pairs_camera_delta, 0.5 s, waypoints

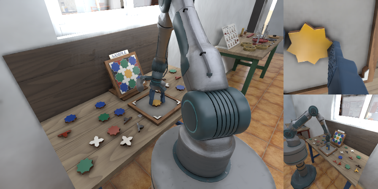R 63 52 962, -14 86 49, -92 6 -38, 71. Base. Camera 611, -4 -83 -55

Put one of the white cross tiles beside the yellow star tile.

position x=+3 y=-24 z=-5 rotation rx=+0.0 ry=+0.3 rz=+0.5 | base forward=+0 left=+1 turn_left=+0.0
